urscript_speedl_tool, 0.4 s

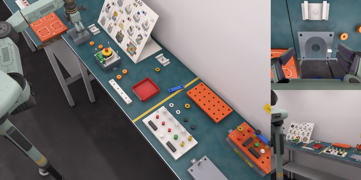R -371 1085 1157, 0 100 0, 59 0 -80, 119. Base. Camera 1144, -2 83 56, 100 3 0

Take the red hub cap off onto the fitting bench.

speedl(in_tool([0.000, 0.001, -0.053, 0.00, 0.00, 0.00]), a=5)
rq_move(86)
set_base([0.000, 0.000, 0.000])
